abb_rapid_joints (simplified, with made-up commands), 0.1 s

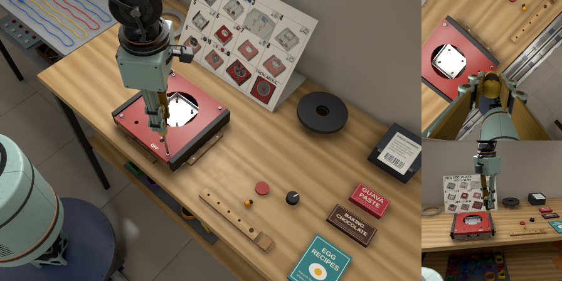R joints 92 11 125 0 44 -168, 10 -527 229, 0 0 -100, -97 24 0, 30. Torso joints 75. Base. Camera -534 -585 947, 54 -6 -84, -12 -99 0
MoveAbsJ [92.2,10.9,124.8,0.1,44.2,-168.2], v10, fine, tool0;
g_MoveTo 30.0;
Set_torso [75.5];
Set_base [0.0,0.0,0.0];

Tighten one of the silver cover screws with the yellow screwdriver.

MoveAbsJ [92.2,11.1,125.0,0.2,43.9,-160.0], v10, fine, tool0;
g_MoveTo 20.0;
Set_base [-0.1,0.0,0.0];
